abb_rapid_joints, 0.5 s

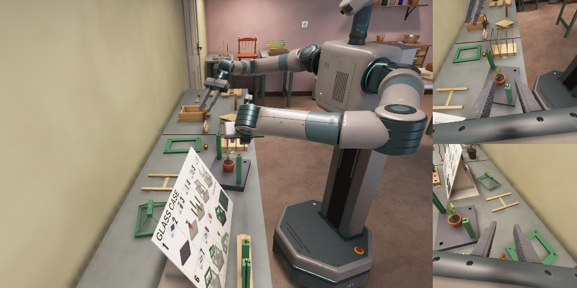R joints 49 67 -44 122 -111 55 15, 640 -289 257, 63 44 -64, 58 -82 0, 40. L joints 91 44 -94 90 -43 65 -72, 611 108 271, -20 -74 -64, -96 27 0, 46. Torso joints 740. Base. Camera 936 887 724, -25 -84 -49, -95 30 -4
T_ROB_R: MoveAbsJ [49.1,66.6,-44.1,121.7,-111.0,55.1,14.8], vmax, fine, tool0;
T_ROB_R: g_MoveTo 39.9;
T_ROB_L: MoveAbsJ [90.7,44.2,-93.5,89.6,-42.8,65.4,-72.4], vmax, fine, tool0;
T_ROB_L: g_MoveTo 45.9;
Set_torso [740.4];
Set_base [0.0,0.0,0.0];

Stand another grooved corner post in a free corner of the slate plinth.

T_ROB_R: MoveAbsJ [48.8,66.5,-44.3,121.6,-111.3,54.8,14.8], vmax, fine, tool0;
T_ROB_L: MoveAbsJ [93.8,58.9,-96.6,97.9,-48.8,51.6,-56.6], vmax, fine, tool0;
Set_torso [743.6];
Set_base [0.1,0.1,0.0];
